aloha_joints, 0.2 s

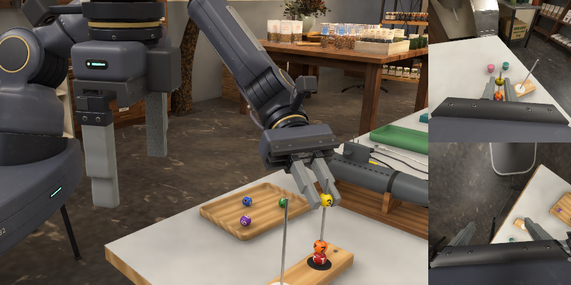R joints -15 20 -3 98 -20 68 21, 443 -179 240, 0 0 -100, 0 100 0, 110. L joints 3 53 3 86 73 32 50, 632 28 126, 44 -75 -50, -87 -50 -2, 20. Torso joints 523. Camera 605 -528 396, -22 92 -33, 97 23 0
[0.047, 0.931, 0.051, 1.509, 1.276, 0.561, 0.878, 0.18, -0.261, 0.350, -0.049, 1.712, -0.353, 1.180, 0.367, 1.00, 0.523]

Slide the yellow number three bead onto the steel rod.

[0.092, 1.004, 0.084, 1.493, 1.320, 0.541, 0.777, 0.14, -0.261, 0.350, -0.049, 1.713, -0.353, 1.180, 0.367, 1.00, 0.523]
